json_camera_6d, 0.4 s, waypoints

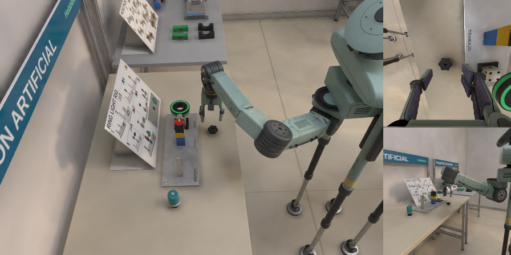R 87 -47 1414, 4 67 74, -99 -6 10, 64. Camera 1979, -4 -67 -74
{"arm": {"position": [0.087, -0.047, 1.414], "rotation": [-0.110, 0.742, -0.661, -0.993, -0.058, 0.100], "gripper": 0.064}}

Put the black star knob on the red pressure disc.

{"arm": {"position": [0.096, 0.006, 1.476], "rotation": [-0.170, 0.741, -0.649, -0.985, -0.101, 0.143], "gripper": 0.064}}
